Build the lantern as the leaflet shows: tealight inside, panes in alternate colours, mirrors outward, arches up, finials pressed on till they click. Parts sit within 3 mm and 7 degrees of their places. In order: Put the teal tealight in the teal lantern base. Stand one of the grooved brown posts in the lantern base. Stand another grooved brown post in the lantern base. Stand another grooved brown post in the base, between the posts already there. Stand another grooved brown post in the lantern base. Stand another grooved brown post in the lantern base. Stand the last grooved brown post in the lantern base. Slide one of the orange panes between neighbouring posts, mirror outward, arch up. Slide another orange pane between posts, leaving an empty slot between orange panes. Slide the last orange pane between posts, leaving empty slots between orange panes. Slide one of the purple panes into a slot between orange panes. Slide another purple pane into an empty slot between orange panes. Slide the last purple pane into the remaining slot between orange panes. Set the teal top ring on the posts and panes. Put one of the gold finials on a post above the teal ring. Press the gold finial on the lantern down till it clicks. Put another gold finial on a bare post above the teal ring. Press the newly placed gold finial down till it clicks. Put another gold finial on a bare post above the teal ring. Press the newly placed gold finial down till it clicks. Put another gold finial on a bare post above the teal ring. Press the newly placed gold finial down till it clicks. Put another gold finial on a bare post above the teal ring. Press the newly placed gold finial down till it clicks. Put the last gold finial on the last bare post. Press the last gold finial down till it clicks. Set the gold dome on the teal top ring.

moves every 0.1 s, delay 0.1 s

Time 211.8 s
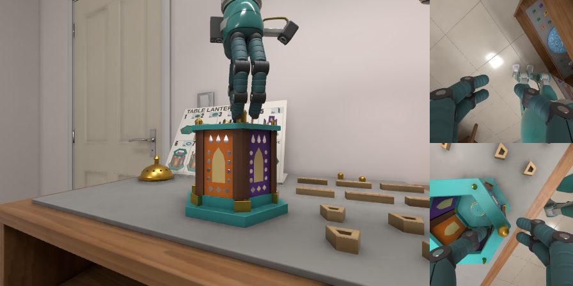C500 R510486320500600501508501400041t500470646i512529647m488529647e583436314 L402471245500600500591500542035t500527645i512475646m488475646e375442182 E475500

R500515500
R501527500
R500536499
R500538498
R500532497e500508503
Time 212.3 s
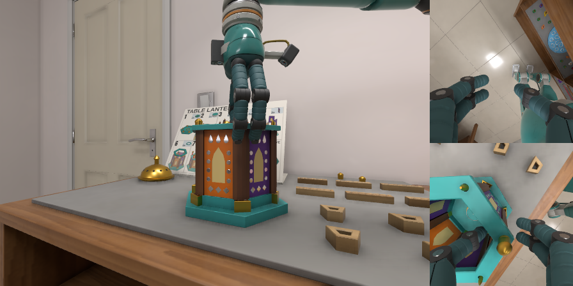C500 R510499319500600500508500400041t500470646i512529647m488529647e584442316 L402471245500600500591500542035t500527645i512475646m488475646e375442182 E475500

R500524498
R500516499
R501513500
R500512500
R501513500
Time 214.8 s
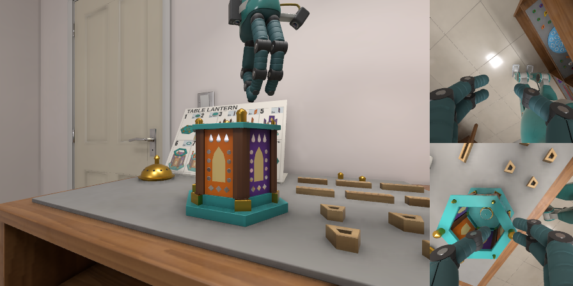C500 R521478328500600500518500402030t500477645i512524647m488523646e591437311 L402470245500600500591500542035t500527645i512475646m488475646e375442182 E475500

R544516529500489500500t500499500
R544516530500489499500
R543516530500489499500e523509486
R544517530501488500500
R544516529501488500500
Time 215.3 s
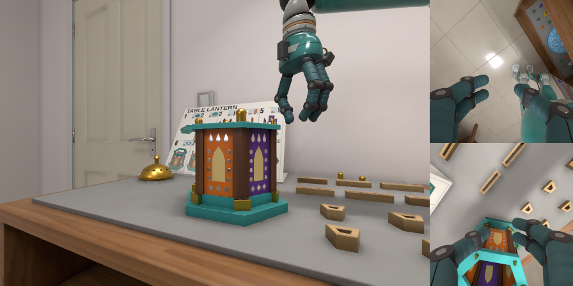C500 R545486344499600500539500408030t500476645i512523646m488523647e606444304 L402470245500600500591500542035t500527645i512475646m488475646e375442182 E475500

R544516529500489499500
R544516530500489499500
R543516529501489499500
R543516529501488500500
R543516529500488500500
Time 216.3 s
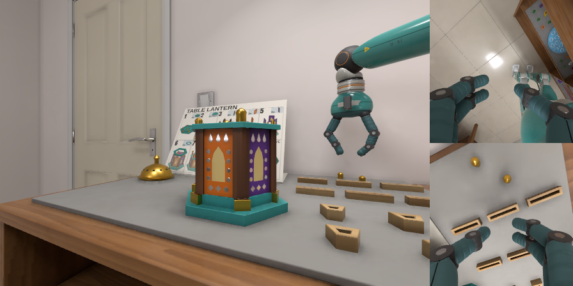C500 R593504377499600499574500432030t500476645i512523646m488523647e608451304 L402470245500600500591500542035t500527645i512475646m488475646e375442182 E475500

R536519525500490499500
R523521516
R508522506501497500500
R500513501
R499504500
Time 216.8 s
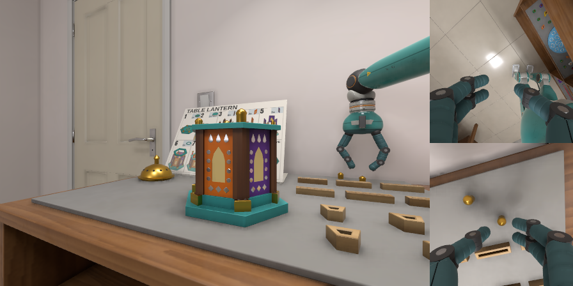C500 R604514384499600500580500440030t500476645i512523646m488523647e604456309 L402470245500600500591500542035t500527645i512475646m488475646e375442182 E475500

hold
hold
R499507501500500499500t500503500i500496500m500496500
R499515502t500503499i500497499m500497499
R499518502t500512496i500490497m500490497
R499517501t500501500i500499500m500499500
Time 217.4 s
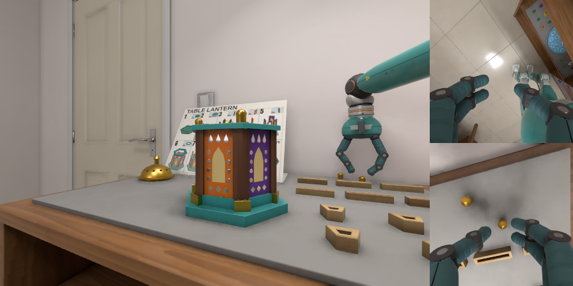C500 R603519384500600500580500440025t500478645i512520646m488520646e604458310 L402471245500600500591500542035t500527645i512475646m488475646e375442182 E475500

R499510500t500509497i500493498m500492498
R500503499t500497503i500502502m500503502
Rt500504499i500497499m500497499
Rt500495503i500504502m500504502
Rt500501501i500498501m500498501
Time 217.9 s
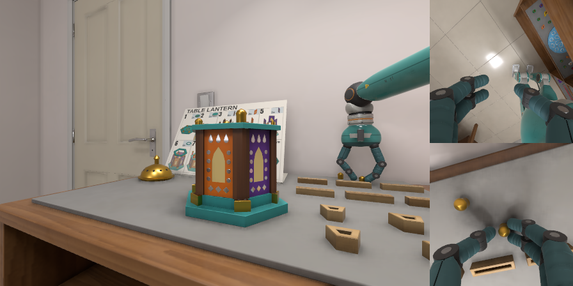C500 R603522384500600500580500440017t500483645i512517646m488517646e604458310 L402471245500600500591500542035t500527645i512475646m488475646e375442182 E475500

Rt500502501i500498501m500497501
Ri500496500m500495500
Rt500504500i500495500m500495500
Rt500504500i500495500m500495500
Rt500504500i500495500m500495500
Rt500501500i500499500m500499500
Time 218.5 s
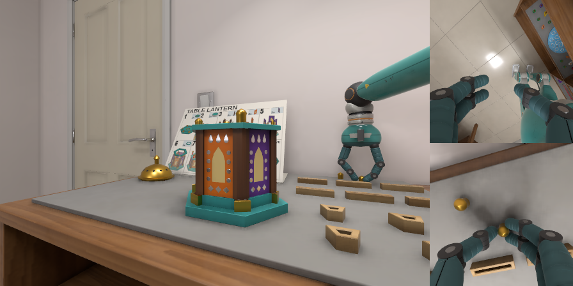C500 R603522384500600500580500440008t500487645i512512647m488512647e604458310 L402471245500600500591500542035t500527645i512475646m488475646e375442182 E475500

Rt500503498i500497498m500497498
Rt500506497i500495497m500495497
Rt500508496i500494497m500493497
R500498500m500494498
R500490500
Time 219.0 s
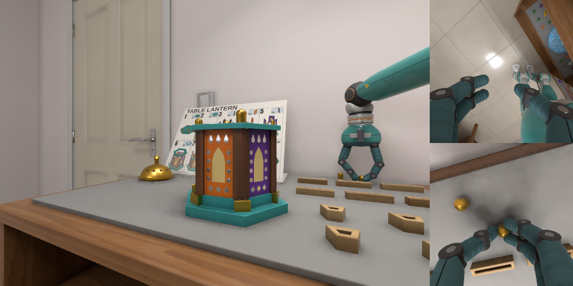C500 R603522384500600500580500440006t500488644i512511646m488510646e604458310 L402471245500600500591500542035t500527645i512475646m488475646e375442182 E475500

R497481499
R486476490t500506498
R473476481499498500500
R464478476500497500500
R461480474500497500500
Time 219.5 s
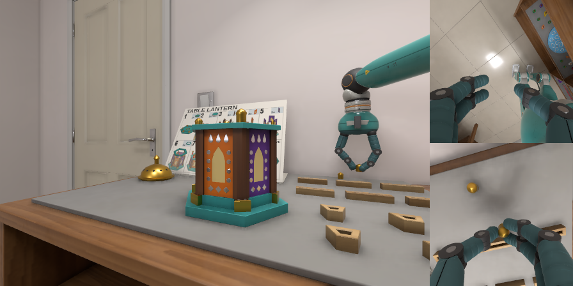C500 R595511379500600500581500442005t500488644i512511646m488510646e609453305 L402470245500600500591500542035t500527645i512475646m488475646e375442182 E475500

R460480472499497500500
R460481472499497501500
R459481472499497501500
R459481473499497501500
R460481473500497501500e497492500
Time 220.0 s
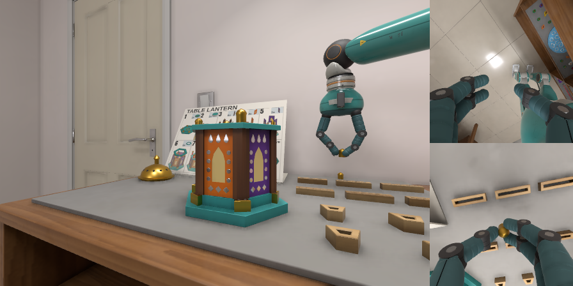C500 R573501363501600500584499446005t500488644i512511646m488510646e612450301 L402471245500600500591500542035t500527645i512475646m488475646e375442182 E475500

R459481472e495491501
R460481473499498501500
R460481473499497500500
R459480473499496500500
R459481472499497501500
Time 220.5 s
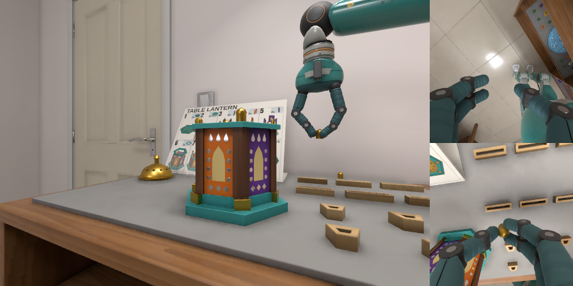C500 R551490348500600500587500451005t500488644i512511646m488510646e607445303 L402470245500600500591500542035t500527645i512475646m488475646e375442182 E475500

R459481472500497501500
R461482472500497500500
R461482473499497501500e477486511
R464485476499497501500
R476497484
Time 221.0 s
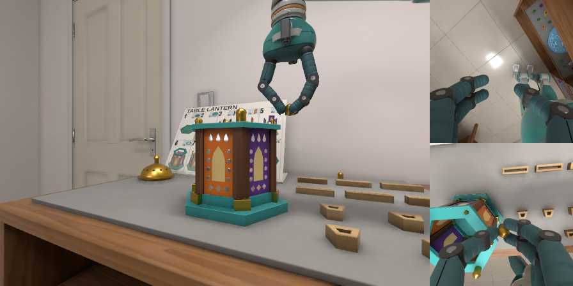C500 R529480333500600500590500456005t500488644i512511646m488510646e596439309 L402470245500600500591500542035t500527645i512475646m488475646e375442182 E475500

R488509492
R496510497
R499506499
hold
hold
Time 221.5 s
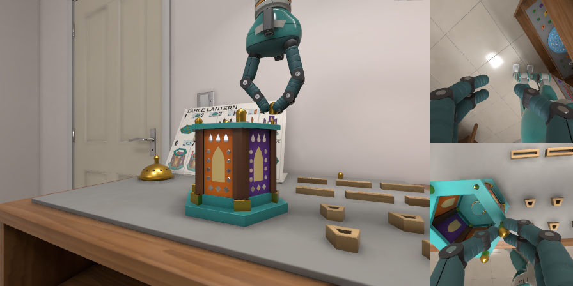C500 R524482329500600500590500457005t500488644i512511646m488510646e594440310 L402470245500600500591500542035t500527645i512475646m488475646e375442182 E475500

hold
Rm500493497
R500502501
R500505501
R500506500
R500505500
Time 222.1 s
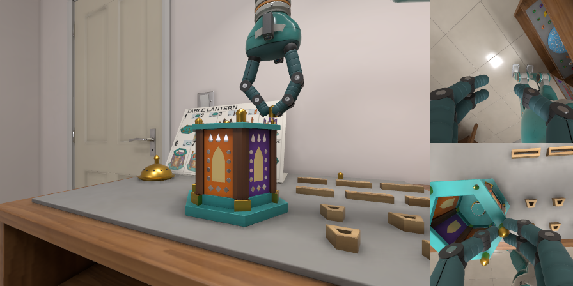C500 R524484329499600500590501457005t500488644i512511646m488510646e594441311 L402470245500600500591500542035t500527645i512475646m488475646e375442182 E475500

R500505500
R500505500
R500505500
R500503500
R500501500
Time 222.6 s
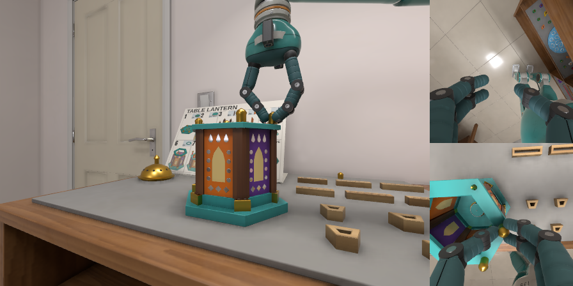C500 R524486329499600500590500457005t500488644i512511646m488510646e595441311 L402470245500600500591500542035t500527645i512475646m488475646e375442182 E475500

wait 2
Rt500503499i500498500m500496499
Rt500501500i500499500m500499500
Rt500499500i500501500m500501500
Rt500497500i500503500m500503500
Rt500496500i500504500m500504500
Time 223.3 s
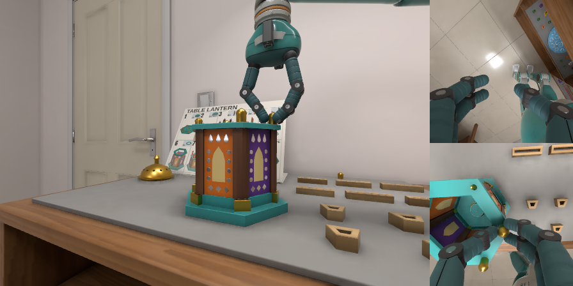C500 R524486329499600500590500457008t500486645i512512646m488511646e595441311 L402470245500600500591500542035t500527645i512475646m488475646e375442182 E475500

Rt500492500i500508500m500509500
Rt500485500i500515500m500517500
Rm500514500
Rt500491500m500510500
hold
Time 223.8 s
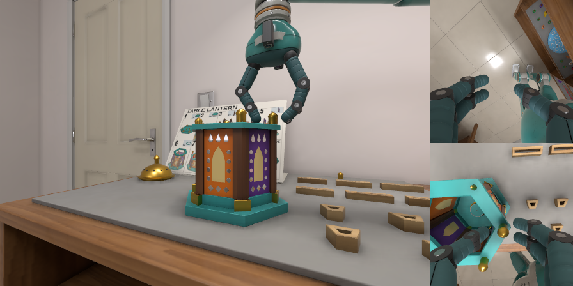C500 R524486329499600500590500457039t500471645i512527646m488527647e595441311 L402470245500600500591500542035t500527645i512475646m488475646e375442182 E475500

hold
Ri500501500
R500499500
hold
R499499500
hold
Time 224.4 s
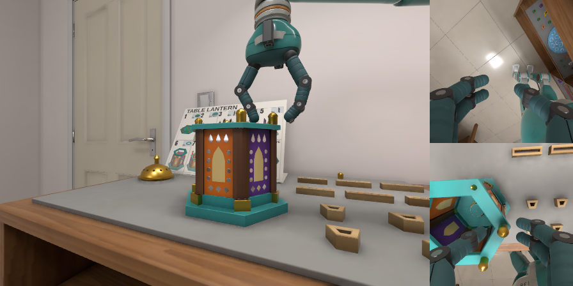C500 R524486329499600500590500457042t500470645i512529646m488529647e595441311 L402470245500600500591500542035t500527645i512475646m488475646e375442182 E475500

R499500501499500500500
R499500501
R499505500
R500514500
R501525500
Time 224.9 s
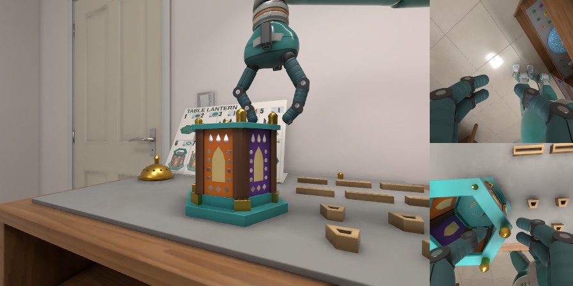C500 R523489330499600499590500457042t500470645i512529646m488529647e594442311 L402470245500600500591500542035t500527645i512475646m488475646e375442182 E475500

R502535500
R502538499
R502533499
R501525499e502504500
R501517499
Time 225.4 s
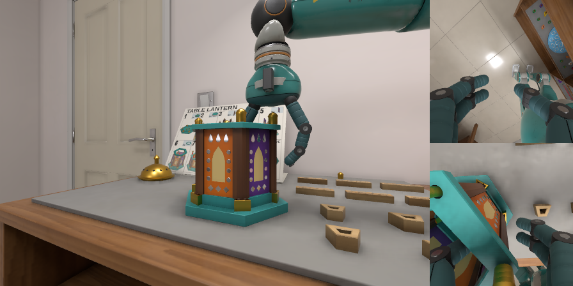C500 R524506329500600498590500457042t500470645i512529646m488529647e596447312 L402470245500600500591500542035t500527645i512475646m488475646e375442182 E475500

R500512500
R500512500
R501514500
hold
R502508500
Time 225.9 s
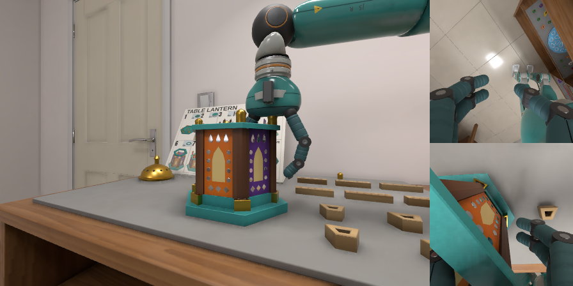C499 R524508330498600500590501457042t500470645i512529646m488529647e597447312 L402470245500600500591500542035t500527645i512475646m488475646e375442182 E475500

R502500500
R500487500
R498470501
R497458501
R498456500
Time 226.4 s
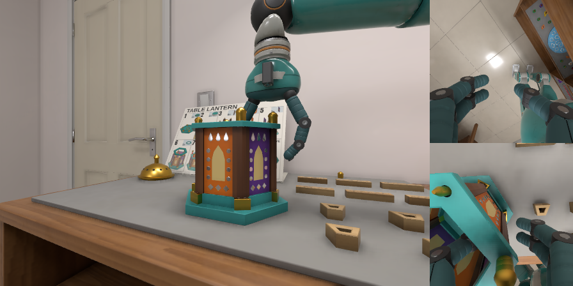C500 R523497330499600499590500457042t500470645i512529646m488529647e596444312 L402470245500600500591500542035t500527645i512475646m488475646e375442182 E475500

R499460500e494486498
R500470500
R500481500
hold
R500498500
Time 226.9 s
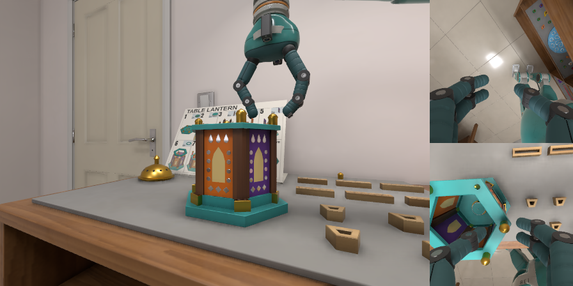C500 R523483330499600499590500457042t500470645i512529646m488529647e594440311 L402471245500600500591500542035t500527645i512475646m488475646e375442182 E475500

hold
hold
R502490499t500504500i500496500m500495500
R505478497
R513468498500498500500i500496500m500495500
R523467501500496499500i500499500m500498500
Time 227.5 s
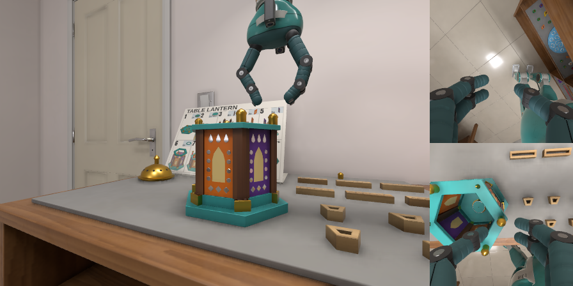C500 R526475329499600499591500458034t500474645i512525646m488525647e595439310 L402470245500600500591500542035t500527645i512475646m488475646e375442182 E475500

R534484511501493499500t500510497i500492498m500492498
R541506522502489499500t500503500i500498500m500497500
R544518528502487499500t500510497i500492498m500492498
R545520529502487499500t500497502i500502501m500503501
R543520529502488499500
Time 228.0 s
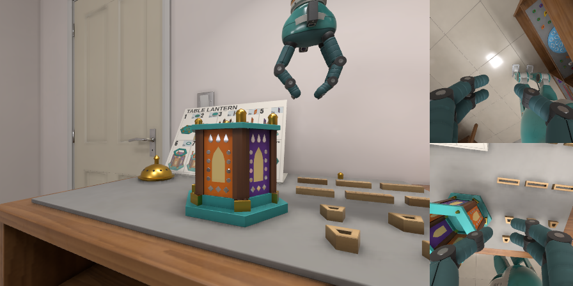C500 R548476340500600501597500476020t500481643i512519645m488518645e607444302 L402470245500600500591500542035t500527645i512475646m488475646e375442182 E475500

R542520529503488498500
R540520531503487498500
R538520534502487498500
R536519536502487498500t500499500
R534519538503487498500e500502501
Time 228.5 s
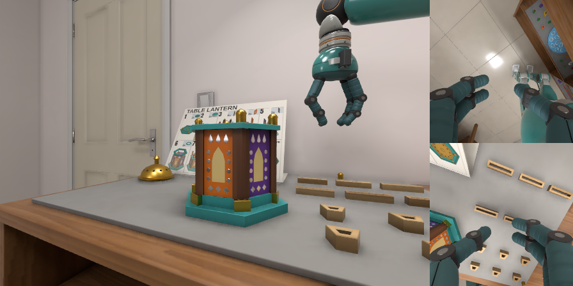C500 R569487358502600505600498500029t500476646i512523646m488523647e613448299 L402470245500600500591500542035t500527645i512475646m488475646e375442182 E475500

R531520540503488498500e495501506
R529519542502488498500
R527520543502487498500
R525520544503487498500
R525520544503488498500
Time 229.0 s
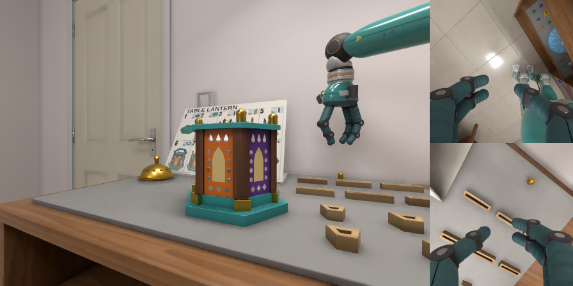C500 R586498381503599510597495523030t500476646i512523646m488523647e606450306 L402470245500600500591500542035t500527645i512475646m488475646e375442182 E475500

R525520544502488498500
R523524539502490498500
R520528530502492498500
R514526517
R507522506501498500500
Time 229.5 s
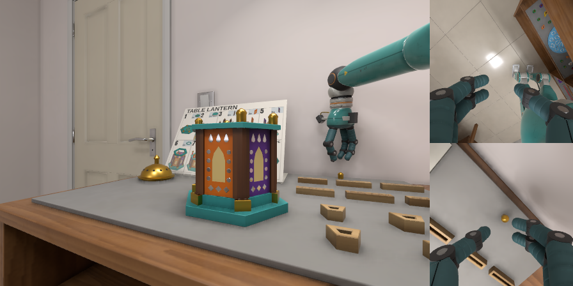C500 R598511399504599512592492538030t500476646i512523646m488523647e593459317 L402470245500600500591500542035t500527645i512475646m488475646e375442182 E475500

R503513501
hold
hold
hold
R499508500t500504500i500497500m500496500
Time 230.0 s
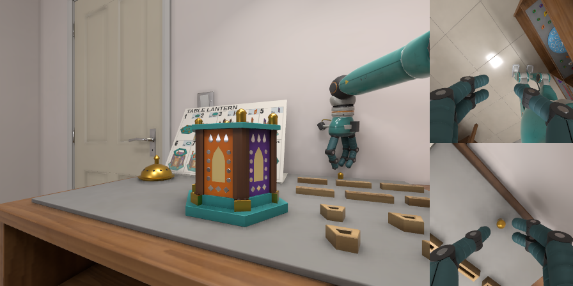C500 R599514400504599513592491539030t500476646i512523646m488523647e593460318 L402470245500600500591500542035t500527645i512475646m488475646e375442182 E475500

R499516500t500504499i500498500m500497499
R499519500500501500500t500513496i500491498m500490497
R499516500t500503500i500498500m500498500
R500510500t500510497i500492498m500492498
Rt500495502i500502501m500503502
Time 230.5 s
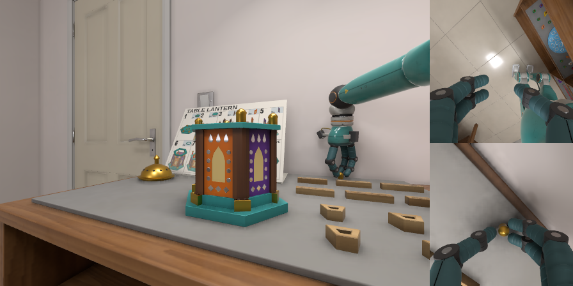C500 R598522399504599513592491539015t500484644i512517646m488516645e595463317 L402470245500600500591500542035t500527645i512475646m488475646e375442182 E475500

hold
hold
Rt500500501i500500501m500499501
Rt500504501i500496501m500495500
hold
Rt500505500i500495500m500494500
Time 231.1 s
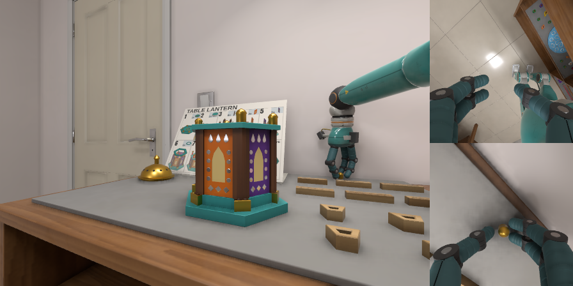C500 R598522400504599513592492539016t500483646i512517647m488516647e595463317 L402470245500600500591500542035t500527645i512475646m488475646e375442182 E475500

Rt500506500i500494500m500494500
Rt500506500i500494500m500494500
Rt500501500i500494500m500494500
Rt500503499i500497499m500497499
Rt500507496i500496497m500495497
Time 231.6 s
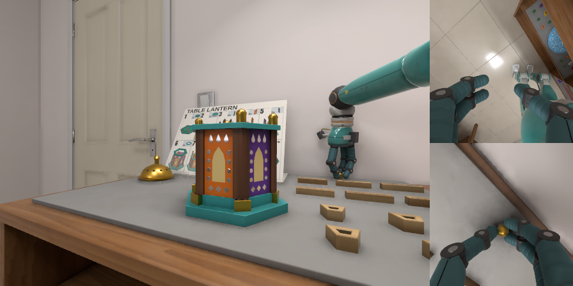C500 R598522400504599513592492538007t500486647i512511648m488510648e595463317 L402470245500600500591500542035t500527645i512475646m488475646e375442182 E475500

Rt500511495i500494496m500494496
hold
R500494500m500493497
R499484500t500506498i500495499m500494498
R490477494500499500500
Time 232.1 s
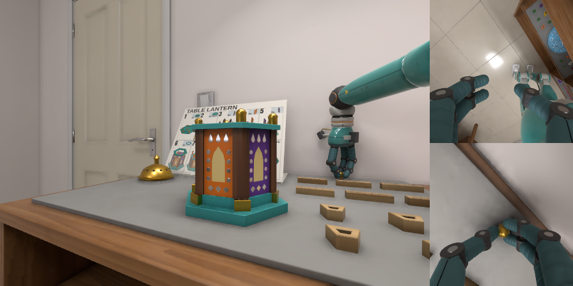C500 R598520399504599513592491539004t500489645i512511646m488510646e594462317 L402470245500600500591500542035t500527645i512475646m488475646e375442182 E475500

R477475485500498500500
R468476478500497500500i500495498e519480482
R463478475500497500500e516481483
R461480473500497500500t500508496i500494497m500493497
R461480473499497500500
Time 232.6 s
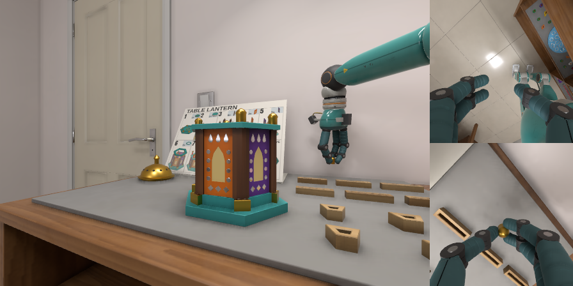C500 R583508389504599514590491542005t500488645i512510647m488510647e603452309 L402470245500600500591500542035t500527645i512475646m488475646e375442182 E475500

R462481474499497501500
R461481474499497501500t500508497
R461481473499497500500
R460480473499497500500
R461480474499497501500
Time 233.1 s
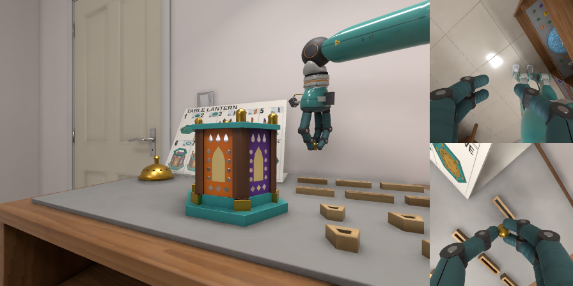C500 R562497374503599513588491548004t500489645i512510646m488510646e604449307 L402470245500600500591500542035t500527645i512475646m488475646e375442182 E475500

R461481473499497501500
R461481473500497500500e490490504
R460481473500497500500e486489506
R460481473499497501500e484490507
R461482473499497501500
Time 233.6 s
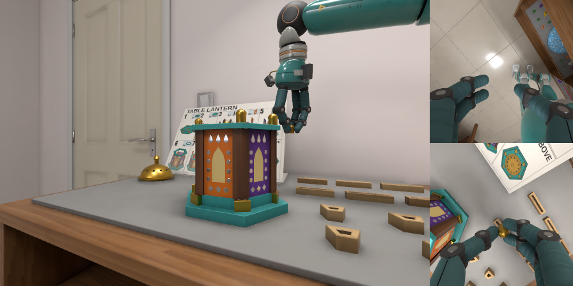C500 R540486359502599514585491552004t500489645i512510646m488510646e598444310 L402470245500600500591500542035t500527645i512475646m488475646e375442182 E475500

R462481475499497501500
R465483476499498500500
R474493482500498500500
R485506490
R494511496
